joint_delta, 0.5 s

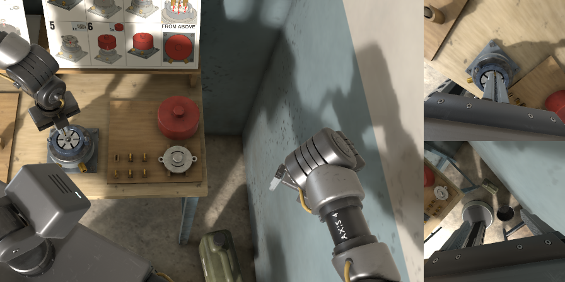R joints -16 140 35 117 -72 46 147, 402 -374 341, 0 0 -100, 0 -100 0, 110. L joints 120 35 -123 139 -62 5 68, 377 245 103, 0 0 -100, 87 -50 0, 3. Torso joints 650. Camera 18 -257 1210, 43 11 -90, 44 -89 10

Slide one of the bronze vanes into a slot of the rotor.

L494500499499501493503497
